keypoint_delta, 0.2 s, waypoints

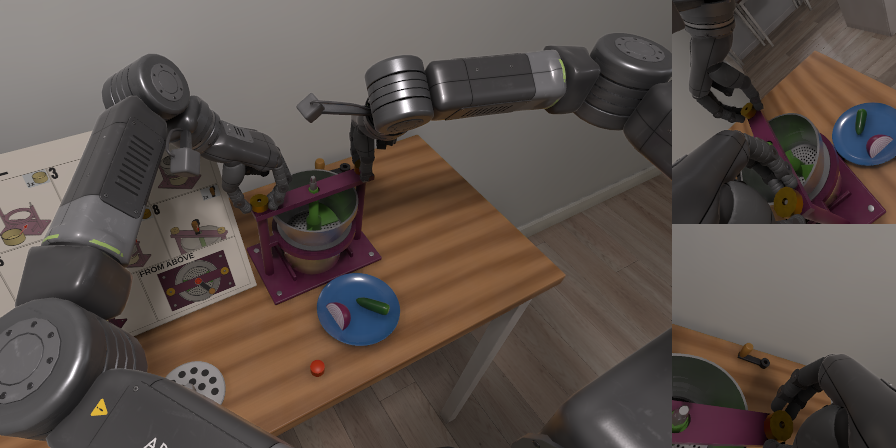R 55 479 556, 0 100 1, -8 -1 100, 24, tips 15 26 125, 24 66 125, 6 66 124, -10 43 56, -22 42 51. L -102 479 469, 0 100 0, -92 0 -38, 23, tips 16 -27 124, 24 -64 125, 7 -66 126, -10 -43 56, -22 -42 51. Base. Camera 666, 2 75 67, 100 -2 0

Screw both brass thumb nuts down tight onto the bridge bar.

R499500500501501495500501504t500499500i500502500m500503500r500500500l500500500 L500500501495501498504500501t499502500i500497500m500497500r500501500l501500500 B500500500
